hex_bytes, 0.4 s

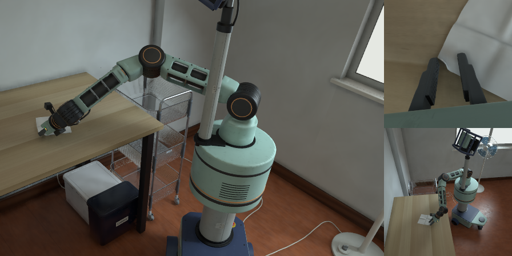R -500 889 1237, -62 71 35, 49 0 87, 26. Camera 1636, 7 53 84, 99 -13 0

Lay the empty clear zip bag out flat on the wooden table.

86D9196AC82C8037D3AB8
